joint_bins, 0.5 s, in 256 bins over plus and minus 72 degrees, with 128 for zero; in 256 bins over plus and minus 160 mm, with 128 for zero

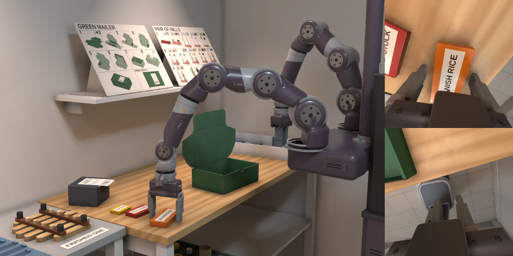R joints 6 20 18 118 1 23 -6, 381 -220 152, 0 0 -100, 0 -100 0, 28. L joints 36 55 16 83 0 25 -106, 420 451 15, 1 1 -100, -94 -34 -1, 85. Torso joints 786. Base. Camera -600 1533 574, 63 -75 -18, -77 -64 0

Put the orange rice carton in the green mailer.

128 128 128 128 128 128 128 77 128 128 128 127 128 129 128 148 128 128 128 128
